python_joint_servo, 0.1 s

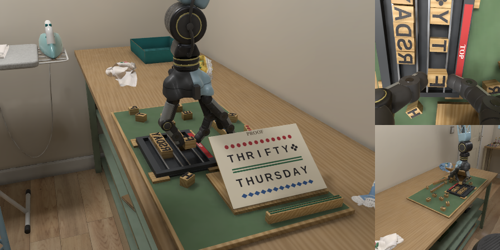R joints -22 70 3 122 12 -15 -9, 460 193 79, 4 2 -100, 93 36 4, 26, tips 0 -26 176, 30 102 172, 0 23 178, -30 103 172. Torso joints 843. Camera 452 -630 484, 0 91 -41, 100 0 1
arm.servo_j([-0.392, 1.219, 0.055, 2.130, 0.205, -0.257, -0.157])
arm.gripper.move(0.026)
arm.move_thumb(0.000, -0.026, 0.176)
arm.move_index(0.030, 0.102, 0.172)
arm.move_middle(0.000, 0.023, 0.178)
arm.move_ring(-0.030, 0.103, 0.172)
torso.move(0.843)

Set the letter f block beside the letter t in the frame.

arm.servo_j([-0.391, 1.222, 0.054, 2.128, 0.203, -0.257, -0.159])
arm.gripper.move(0.011)
arm.move_thumb(0.000, -0.021, 0.175)
arm.move_index(0.030, 0.103, 0.172)
arm.move_middle(0.000, 0.016, 0.176)
